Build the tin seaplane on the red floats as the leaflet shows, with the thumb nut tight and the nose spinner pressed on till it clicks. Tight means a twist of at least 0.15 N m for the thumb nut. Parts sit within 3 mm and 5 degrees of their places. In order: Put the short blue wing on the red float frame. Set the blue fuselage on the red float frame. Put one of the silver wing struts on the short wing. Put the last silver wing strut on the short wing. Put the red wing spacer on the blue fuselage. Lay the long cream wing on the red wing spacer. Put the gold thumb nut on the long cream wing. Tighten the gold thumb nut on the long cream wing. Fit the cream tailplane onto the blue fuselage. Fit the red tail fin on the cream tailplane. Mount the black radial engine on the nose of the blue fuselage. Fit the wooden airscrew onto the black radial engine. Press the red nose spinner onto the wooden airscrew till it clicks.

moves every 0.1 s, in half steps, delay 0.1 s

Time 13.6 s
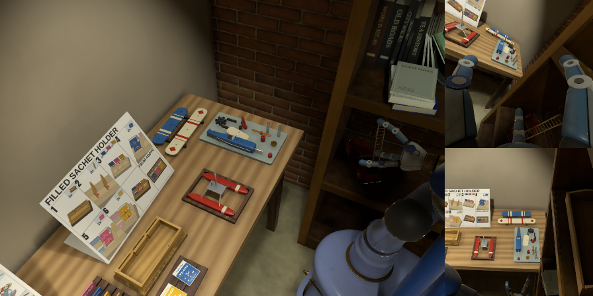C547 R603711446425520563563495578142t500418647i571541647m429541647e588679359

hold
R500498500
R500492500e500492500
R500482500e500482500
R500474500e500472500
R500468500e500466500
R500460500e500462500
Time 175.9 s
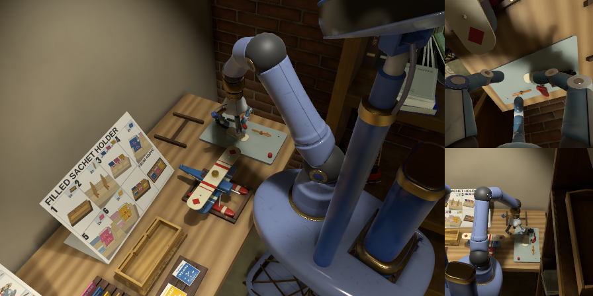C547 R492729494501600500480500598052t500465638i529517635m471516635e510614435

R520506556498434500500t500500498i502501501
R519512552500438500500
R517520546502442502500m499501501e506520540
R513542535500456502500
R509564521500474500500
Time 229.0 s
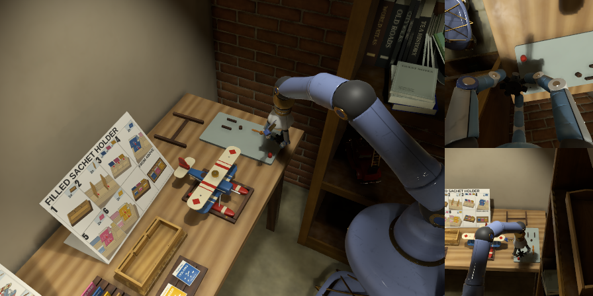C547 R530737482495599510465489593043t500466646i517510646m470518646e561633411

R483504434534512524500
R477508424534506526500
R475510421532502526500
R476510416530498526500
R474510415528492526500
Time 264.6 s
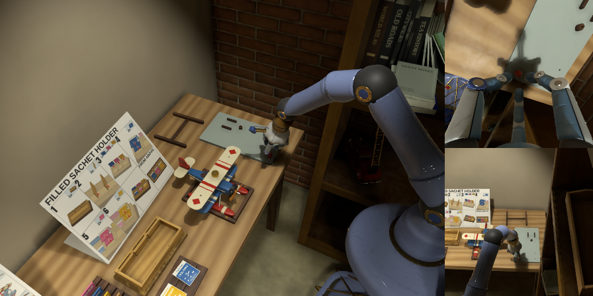C547 R524746481486597520551489585028t500478647i519510646m481511647e573633423

R502520512480496485500
R499520508482496486500
R499518506484498488500
R501514504489498491500
R500510502492498497500
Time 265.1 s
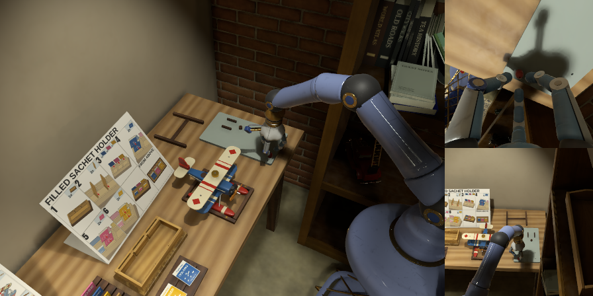C547 R524751483498600504548497588028t500478647i519510646m481511647e570643430

R500504502496500499500
hold
hold
R500500498
hold
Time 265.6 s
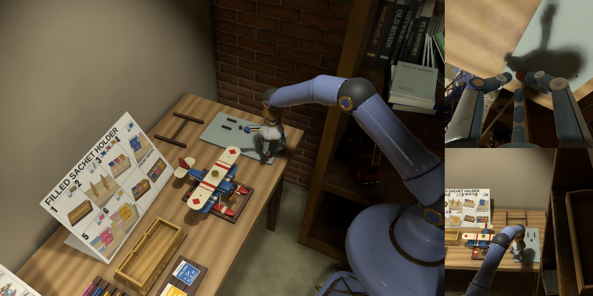C547 R524752483500600500547500588028t500478647i519510646m481511647e570647431

hold
hold
R502514502e505508509
R505528503
R505532503
R500528502500498502500
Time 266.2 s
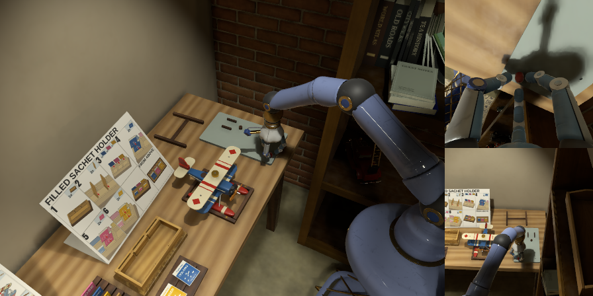C547 R525756484500600500547500588028t500478647i519510646m481511647e570648433

R500518500
R500506500500500500500
hold
hold
Rt500505500i497499501m505497500
hold
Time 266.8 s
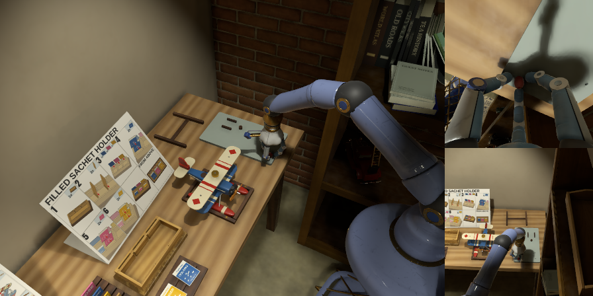C547 R525759484500600500546500589028t500478647i519510646m481511647e570651434

Rt500506500i496498500m505497500
Rt500506500i495497500m505497500
Rt500505500i495497500m505497500
Ri495497500m505497500
Rt500506497i493496496m508495496
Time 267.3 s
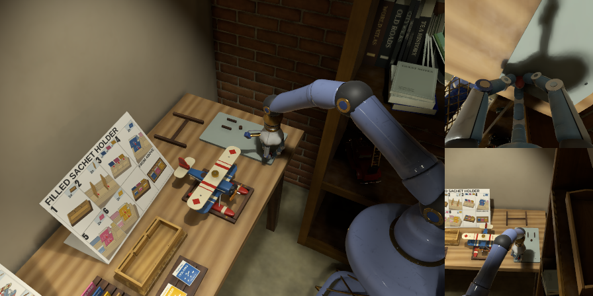C547 R525759484500600500546500589015t500486647i515508647m487508648e570651434

Rt500511494i486492491m515491490
Rt500516491i481489487m520488486
Rm519490487
Rt500514492m518491488
hold
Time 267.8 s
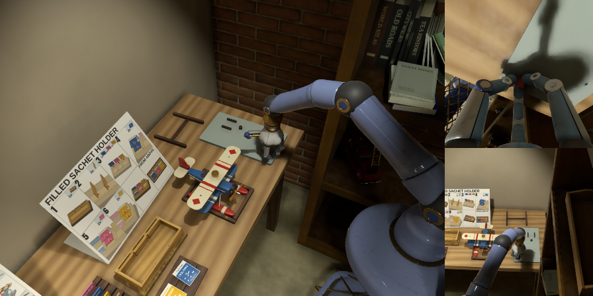C547 R525759484500600500546500589011t500487646i513508646m489506646e570651434

hold
R501486496507498505500
R501474490514498512500
R499464476523496521500
R494458460530492526500
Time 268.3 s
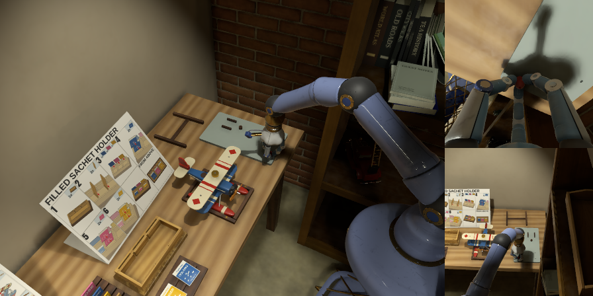C547 R524757483495600505546497589011t500488646i513508646m489506646e571645432

R492460441532490530500
R490468427531490532500
R486478417529488532500i482488488m518492489
R484486411529486532500
R479492410527484533500
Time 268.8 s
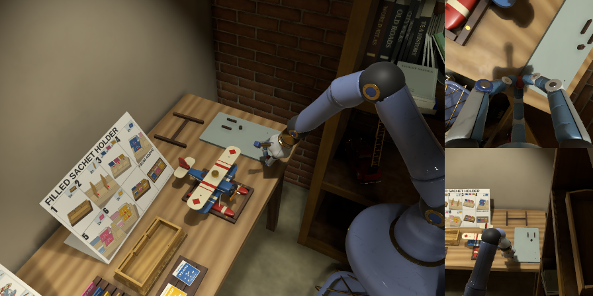C547 R520747464463586534540481590011t500488646i513508646m489506646e573623411

R477496410526484531500
R476502413526484531500
R472506415526482531500
R471510421526482531500e431556483
R467514426529484532500
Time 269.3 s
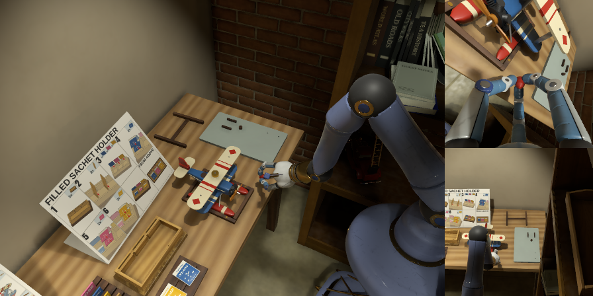C547 R514745443437564545534470589011t500488646i514507646m489506646e564625404

R463516435531484536500
R461516449532484540500
R461516467534488542500
R463514481534492542500
R471512494529496534500
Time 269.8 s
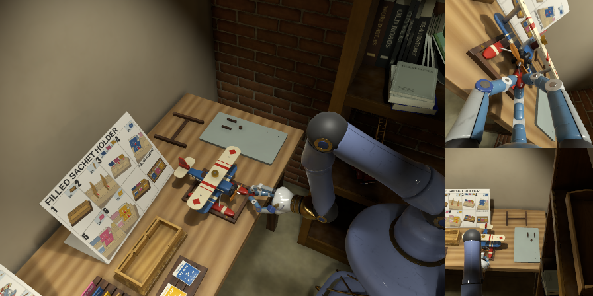C547 R503747427416525548534456583011t500488646i514507646m489506646e544651401

R480510503520498526500
R490506503510500513500m518493489
hold
R500502500502500502500
hold
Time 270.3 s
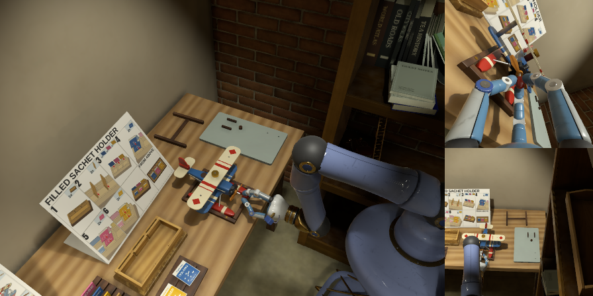C547 R499748426412501548541450576011t500488646i514507646m490506646e539668401

hold
hold
hold
R496500503
R491500505500502502500
R491500505
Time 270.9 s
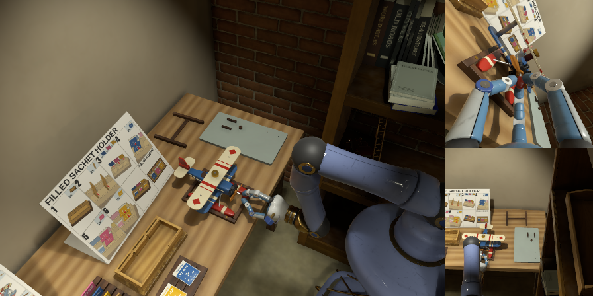C547 R498748427412500548541450576011t500488646i514507646m490507646e538669401

R495500505
R496500503e497500492
R494500503
R494500503
R494500503
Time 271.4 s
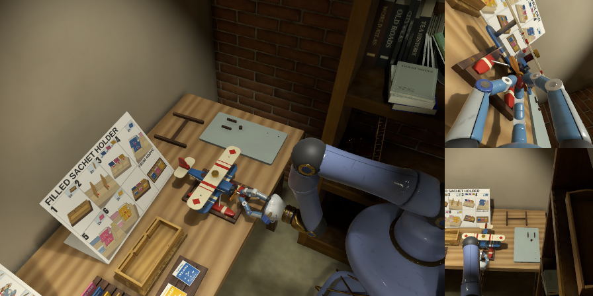C547 R496749428413499549542450575011t500488646i514507646m490507646e538669400

R494500503
R494500503t501513493i480489487m517492490
hold
hold
hold
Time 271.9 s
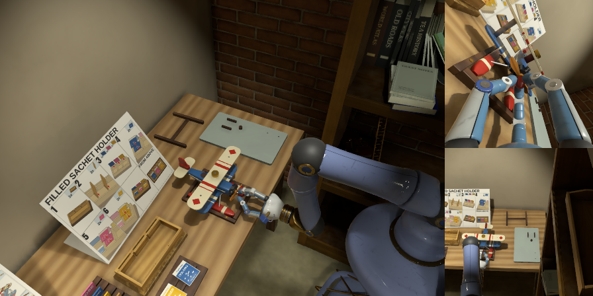C547 R495749429413499549543450575011t500488646i514507646m490507646e538669400

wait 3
R500498502500500502500
hold
R500500500
hold
hold
